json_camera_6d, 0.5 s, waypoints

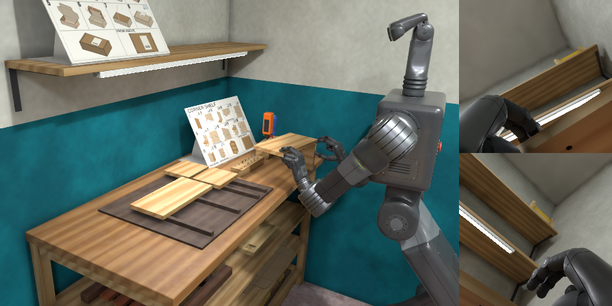R 390 -25 1737, -82 -21 53, 4 -95 -31, 38, tips 15 20 125, 23 73 125, 6 73 126, -10 40 66, -21 39 59. L 219 3 1628, -72 -43 54, -19 87 45, 11, tips 15 -35 123, 23 -62 124, 6 -60 125, -10 -43 56, -22 -42 51. Base. Camera 689, 3 -94 -34
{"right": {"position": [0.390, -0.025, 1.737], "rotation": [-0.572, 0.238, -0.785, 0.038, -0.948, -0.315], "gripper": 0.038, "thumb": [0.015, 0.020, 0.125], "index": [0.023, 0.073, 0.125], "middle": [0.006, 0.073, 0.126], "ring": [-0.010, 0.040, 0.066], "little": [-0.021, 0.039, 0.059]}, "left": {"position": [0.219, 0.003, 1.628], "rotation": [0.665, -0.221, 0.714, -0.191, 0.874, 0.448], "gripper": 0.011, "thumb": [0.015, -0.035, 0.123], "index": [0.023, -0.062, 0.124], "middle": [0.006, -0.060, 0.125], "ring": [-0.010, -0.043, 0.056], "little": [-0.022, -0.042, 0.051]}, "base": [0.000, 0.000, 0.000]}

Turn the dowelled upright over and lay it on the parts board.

{"right": {"position": [0.374, -0.029, 1.748], "rotation": [-0.572, 0.233, -0.786, 0.051, -0.947, -0.318], "gripper": 0.038, "thumb": [0.015, 0.020, 0.125], "index": [0.024, 0.073, 0.126], "middle": [0.006, 0.073, 0.126], "ring": [-0.010, 0.040, 0.067], "little": [-0.021, 0.039, 0.060]}, "left": {"position": [0.219, 0.002, 1.627], "rotation": [0.665, -0.224, 0.712, -0.190, 0.872, 0.452], "gripper": 0.000, "thumb": [0.019, -0.058, 0.114], "index": [0.023, -0.059, 0.123], "middle": [0.005, -0.041, 0.115], "ring": [-0.010, -0.043, 0.056], "little": [-0.021, -0.042, 0.051]}, "base": [0.000, 0.000, 0.000]}
